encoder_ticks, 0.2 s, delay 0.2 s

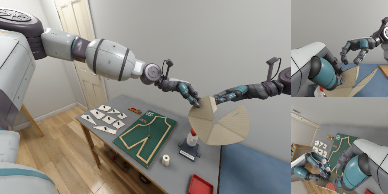R joints 107 35 -70 81 130 -77 52, 721 14 411, -75 61 -25, 61 50 -61, 24, tips 21 36 154, 30 80 155, 6 80 155. L joints -18 126 38 119 141 -12 39, 665 86 399, -16 -82 -54, -99 11 13, 0, tips 22 -47 153, 31 -63 155, 6 -65 153. Torso joints 462. Base. Camera 201 52 649, 72 50 -48, 57 -82 0
3262,2450,1255,2968,3523,1171,2635,24,21,36,154,30,80,155,6,80,155,1845,3478,2480,3406,3652,1912,2486,0,22,-47,153,31,-63,155,6,-65,153,462,0,0,2048

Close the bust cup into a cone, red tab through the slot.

3257,2441,1242,2983,3519,1196,2642,24,21,35,154,30,80,155,5,80,154,1840,3477,2482,3405,3653,1911,2484,0,24,-67,145,29,-50,150,6,-59,150,463,0,0,2048
